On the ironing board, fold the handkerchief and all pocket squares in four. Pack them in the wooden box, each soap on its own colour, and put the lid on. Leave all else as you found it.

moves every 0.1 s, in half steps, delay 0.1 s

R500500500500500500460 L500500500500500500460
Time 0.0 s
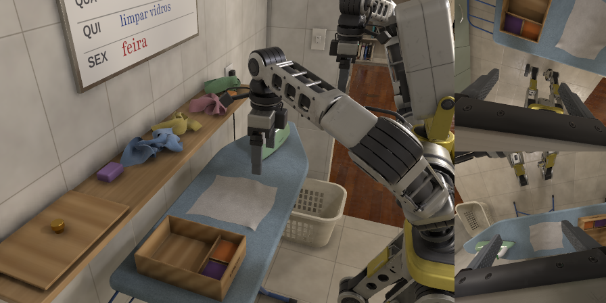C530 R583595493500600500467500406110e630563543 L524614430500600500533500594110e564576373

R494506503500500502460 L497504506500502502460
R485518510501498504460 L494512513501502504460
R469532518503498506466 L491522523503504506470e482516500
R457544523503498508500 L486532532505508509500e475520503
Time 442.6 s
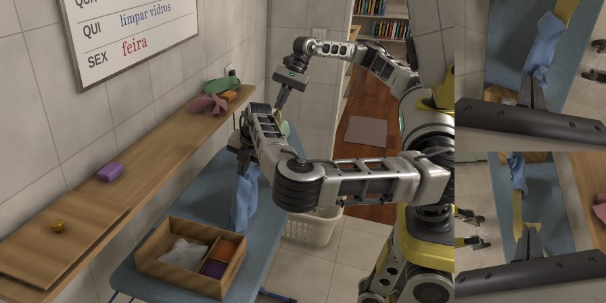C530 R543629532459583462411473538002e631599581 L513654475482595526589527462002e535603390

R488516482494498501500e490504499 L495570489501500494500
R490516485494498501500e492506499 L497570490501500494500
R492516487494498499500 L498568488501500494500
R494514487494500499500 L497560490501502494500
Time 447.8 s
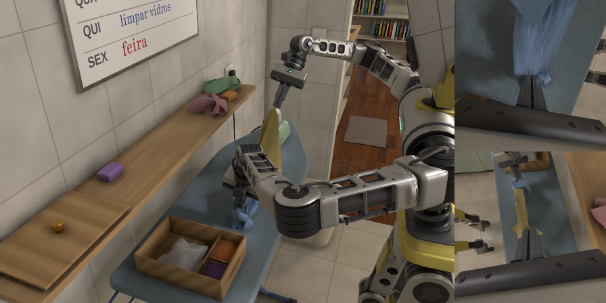C530 R543626533460580455410476537002e631599581 L512679471489596528590521462002e536616387

hold
hold
hold
hold
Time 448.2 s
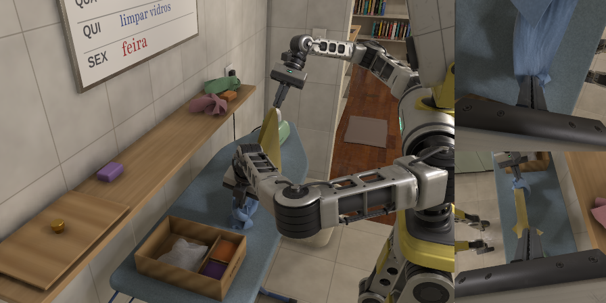C530 R543626533460580455410476537002e631599581 L512679471489596528590521462002e536616387

hold
hold
hold
R501494504
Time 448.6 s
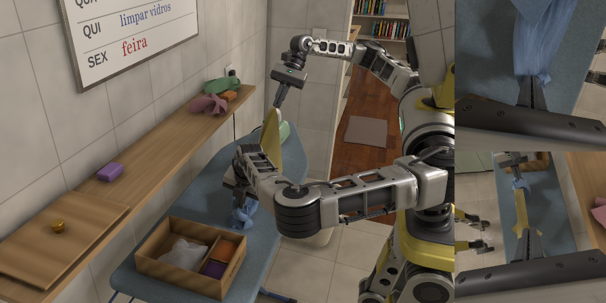C530 R543626533460580455410476537002e631599581 L512679471489596528590521462002e536616387

R503490508
R505488511
R504488513
R504488513
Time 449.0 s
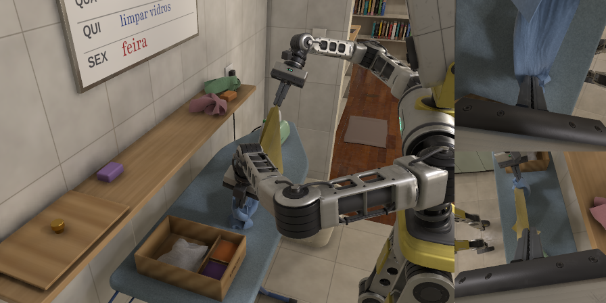C530 R544625534460580455410476537002e632599581 L512679471489595528590521462002e536616387

R504490513
R504488513
R504488513
R506488513
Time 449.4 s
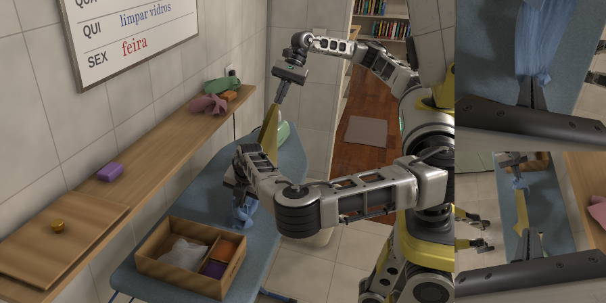C530 R544624536460580455410476537002e632599581 L512678472489595528590521462002e536616387

hold
R503490508
hold
hold
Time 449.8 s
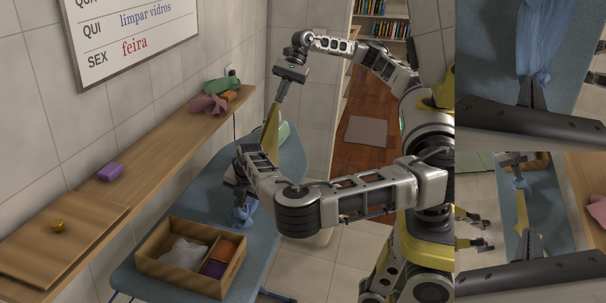C530 R545623537461580455410476537002e633599581 L512678472490595529590521462002e536616387

hold
hold
hold
hold
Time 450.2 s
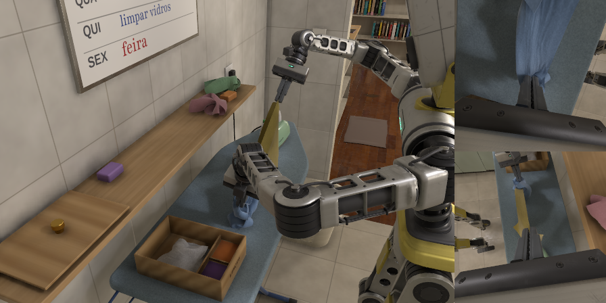C530 R545623537461580455410476537002e633599581 L512678472490595529590521462002e536616387

hold
hold
hold
hold
